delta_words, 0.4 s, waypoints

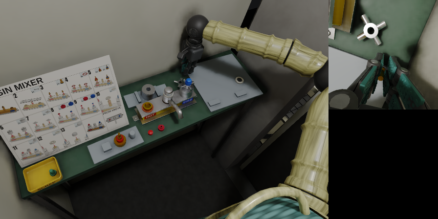R 173 794 738, 0 100 0, -47 0 88, 11. Base. Camera 832, 7 84 54, 100 -8 0

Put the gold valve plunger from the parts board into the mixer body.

R up 10 tipaway 0 close 11 B500500500
